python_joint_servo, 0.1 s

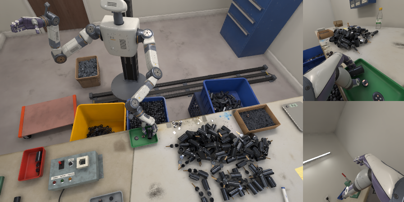R joints 56 47 19 130 30 -88 86, 459 -418 1237, 95 32 1, 29 -87 39, 96, tips 15 -12 123, 21 106 124, 4 106 125, -13 107 122, -28 104 102. L joints 72 19 -54 49 5 -88 116, 796 345 788, 50 12 -86, -1 -99 -15, 36, tips 15 -21 125, 21 -73 125, 4 -72 125, -10 -36 101, -21 -38 54. Torso joints 485. Base. Camera 1220 400 1808, -55 -6 -83, -13 99 2
right.servo_j([0.973, 0.814, 0.333, 2.278, 0.519, -1.529, 1.508])
right.gripper.move(0.096)
right.move_thumb(0.015, -0.012, 0.123)
right.move_index(0.021, 0.106, 0.124)
right.move_middle(0.004, 0.106, 0.125)
right.move_ring(-0.013, 0.107, 0.122)
right.move_little(-0.028, 0.104, 0.102)
left.servo_j([1.249, 0.333, -0.950, 0.854, 0.085, -1.544, 2.018])
left.gripper.move(0.036)
left.move_thumb(0.015, -0.021, 0.125)
left.move_index(0.021, -0.073, 0.125)
left.move_middle(0.004, -0.072, 0.125)
left.move_ring(-0.010, -0.036, 0.101)
left.move_little(-0.021, -0.038, 0.054)
torso.move(0.485)
base.move(0.000, 0.000, 0.000)

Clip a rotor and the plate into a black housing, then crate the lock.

right.servo_j([0.973, 0.814, 0.331, 2.277, 0.518, -1.529, 1.509])
left.servo_j([1.248, 0.334, -0.949, 0.852, 0.086, -1.541, 2.018])
left.gripper.move(0.032)
left.move_thumb(0.015, -0.029, 0.125)
left.move_index(0.021, -0.069, 0.126)
left.move_middle(0.004, -0.074, 0.127)
left.move_little(-0.021, -0.037, 0.054)
